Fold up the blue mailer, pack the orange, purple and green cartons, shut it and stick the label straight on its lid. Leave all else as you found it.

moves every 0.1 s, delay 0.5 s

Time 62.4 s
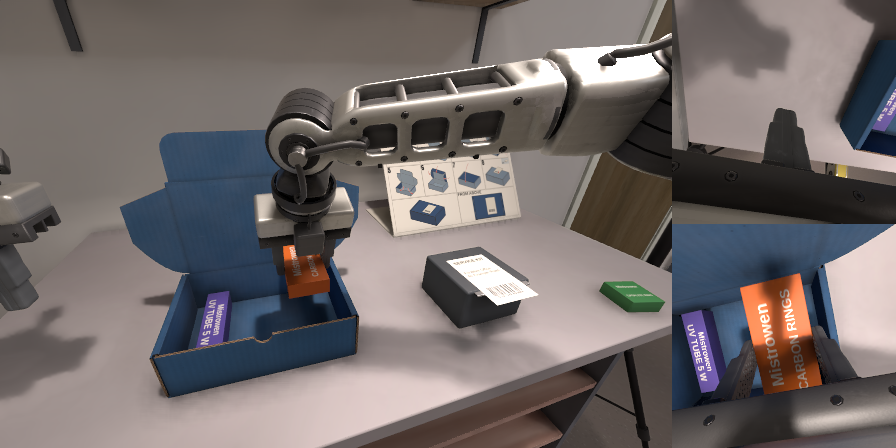C526 R488560336490593536597500526055e565503303 L413555309500600500596500526000e379517248

R501548499
R500539499e495513506
R500526500e495509504
R500513500
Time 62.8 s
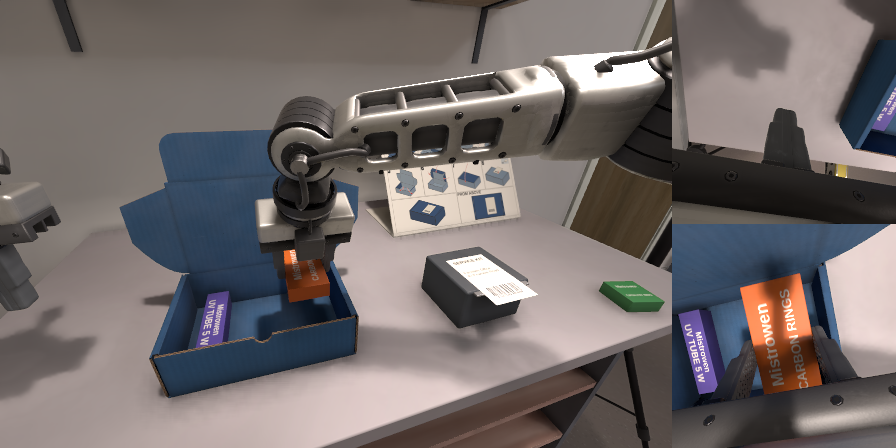C526 R489566336490593536596500526055e565505304 L413555309500600500596500526000e379517248

hold
hold
hold
hold
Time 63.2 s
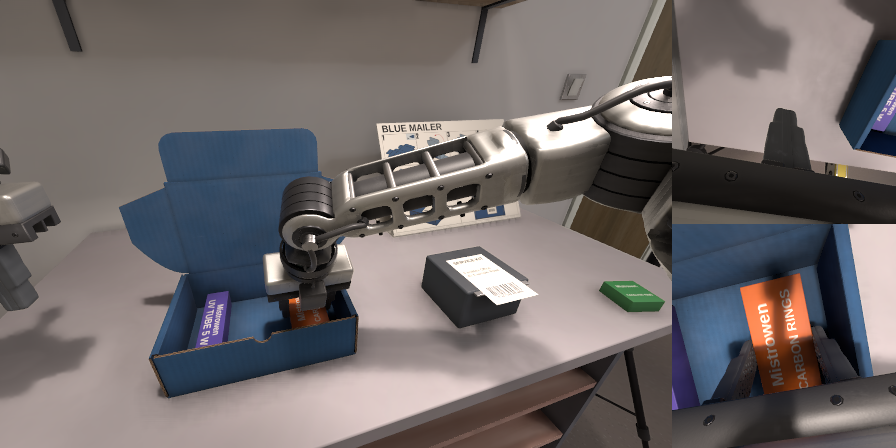C526 R489582336490593536596500526055e563511307 L413555309500600500596500526000e379517247

R500500500500500500510
R500500500500500500509
hold
hold
R500496500 L501498501499498498500
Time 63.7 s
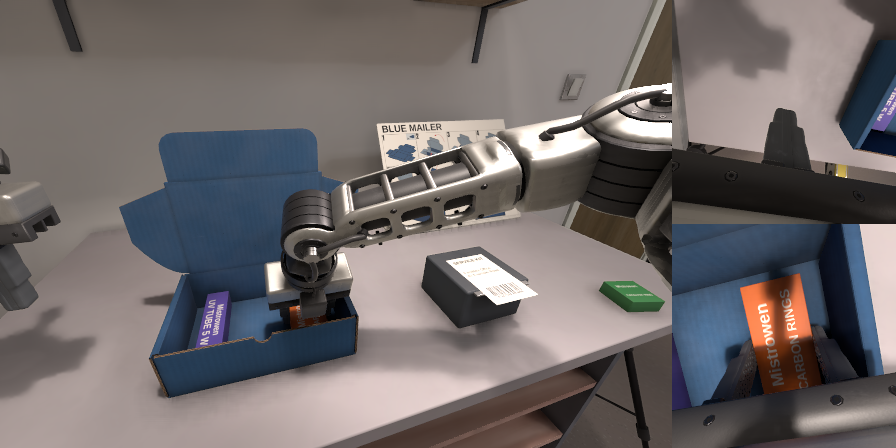C526 R489584336490593536596500526055e563512308 L413555309500600500596500526000e379517248

R500473500 L509491502493490489500
R502450501500501500500 L518483505486482478500
R510446501499505500500 L523478507483478472500
R522457501497511501500 L523477508483476471500
R541476501495520503500e531490488 L523476508483476471500
